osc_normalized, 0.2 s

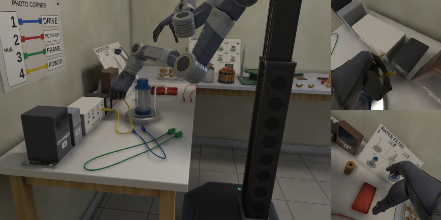R 392 -279 310, 0 0 -100, 100 0 0, 96, tips 15 -12 123, 21 106 124, 4 106 125, -13 107 122, -28 104 102. L 565 79 78, 23 -34 -91, -42 -88 22, 0, tips 17 -35 106, 19 -55 108, 7 -44 65, -10 -42 58, -21 -41 53. Base. Camera 208 1183 433, 11 -94 -33, -99 -13 2

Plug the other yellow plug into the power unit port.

[0.000, 0.000, 0.000, 0.000, 0.000, 0.000, -1.00, 0.000, 0.000, 0.000, 0.000, 0.000, 0.000, 0.000, 0.000, 0.000, 0.000, 0.000, 0.000, 0.000, 0.000, 0.000, 0.013, -0.017, -0.079, 0.010, 0.056, 0.244, 1.00, 0.000, -0.007, 0.000, 0.000, 0.000, 0.000, 0.000, -0.004, -0.006, 0.000, 0.000, 0.000, 0.000, 0.000, 0.000, 0.000, 0.000, 0.000]
